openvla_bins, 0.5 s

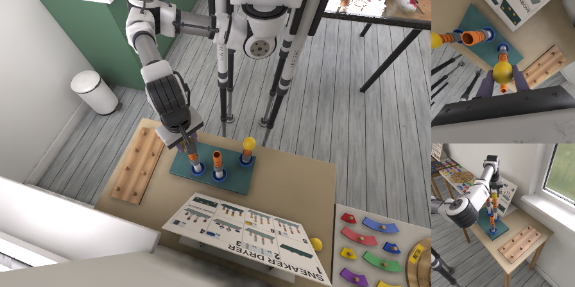R -84 0 588, 6 43 90, -77 59 -23, 38. Base. Camera 815, -6 -43 -90

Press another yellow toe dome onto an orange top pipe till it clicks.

129 136 144 128 128 128 58 128 128 128
